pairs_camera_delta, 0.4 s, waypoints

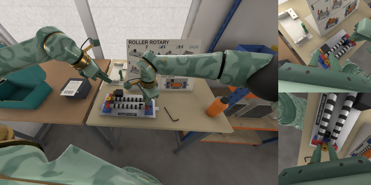R 37 40 500, 2 64 76, -47 -67 58, 22. L -151 -67 464, 41 35 84, 58 61 -54, 32. Base. Head 20 49. Camera 487, 0 -65 -76

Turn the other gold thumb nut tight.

R: position x=-2 y=-2 z=+3 rotation rx=+1.0 ry=+32.5 rz=+38.8 grip=-22 | L: position x=+0 y=+0 z=+0 rotation rx=+0.1 ry=+0.0 rz=-0.1 | base forward=+0 left=+0 turn_left=+0.0 | head pan=-0.1 tilt=+0.0
